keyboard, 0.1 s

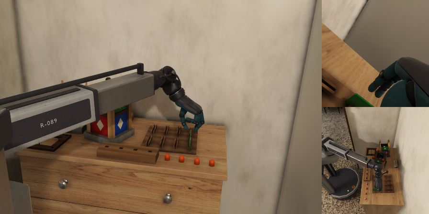R 134 461 1108, 0 100 0, 99 0 -14, 24, tips 15 28 122, 24 67 123, 6 67 123, -9 31 78, -18 32 70. Base. Camera 1492, 1 33 95, 100 -3 0

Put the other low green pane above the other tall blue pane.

> a1 f7 s1 x6 thumb 0 5 0 index 0 -3 0 middle 0 -4 0
